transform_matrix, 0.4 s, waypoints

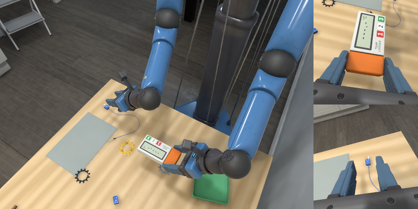R 461 -255 110, -8 -80 -60, -100 10 0, 39. L 564 66 121, 1 -73 -68, -100 -2 0, 65. Base. Camera 865 182 820, -52 -31 -79, -52 85 1
right matrix: -0.058 -0.995 -0.079 0.461 -0.593 0.098 -0.799 -0.255 0.803 0.001 -0.596 0.110; gripper: 0.039
left matrix: 0.011 -1.000 0.013 0.564 -0.682 -0.017 -0.731 0.066 0.731 -0.001 -0.682 0.121; gripper: 0.065
base: 0.000 0.000 0.000

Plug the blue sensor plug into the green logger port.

right matrix: -0.052 -0.996 -0.073 0.460 -0.592 0.090 -0.801 -0.305 0.804 0.002 -0.594 0.024; gripper: 0.032
left matrix: 0.011 -1.000 0.013 0.564 -0.681 -0.017 -0.732 0.066 0.733 -0.001 -0.681 0.122; gripper: 0.056
